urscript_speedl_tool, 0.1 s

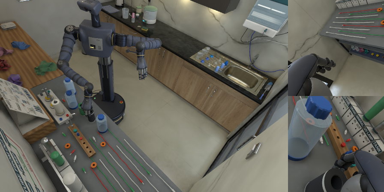R -333 1127 795, 0 100 0, -8 0 -100, 50, tips 15 13 124, 24 78 125, 6 79 125, -10 40 64, -21 39 57. L 51 868 1035, 0 100 0, -25 0 97, 96, tips 15 12 123, 21 -106 124, 4 -106 125, -13 -107 122, -28 -104 102. Base. Camera 2079, 8 74 67, 99 -11 0

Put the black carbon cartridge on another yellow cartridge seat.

speedl(in_tool([-0.004, 0.000, -0.102, 0.00, 0.00, 0.00]), a=5) # right
rq_move(161) # right
set_thumb([0.002, 0.013, -0.003]) # right
set_index([-0.002, -0.016, -0.003]) # right
set_middle([0.000, -0.017, -0.004]) # right
set_ring([0.000, 0.000, 0.000]) # right
set_little([0.000, 0.000, 0.000]) # right
speedl(in_tool([0.000, 0.000, 0.000, 0.00, 0.00, 0.00]), a=5) # left
rq_move(0) # left
set_thumb([0.000, 0.000, 0.000]) # left
set_index([0.000, 0.000, 0.000]) # left
set_middle([0.000, 0.000, 0.000]) # left
set_ring([0.000, 0.000, 0.000]) # left
set_little([0.000, 0.000, 0.000]) # left
set_base([0.000, 0.000, 0.00])
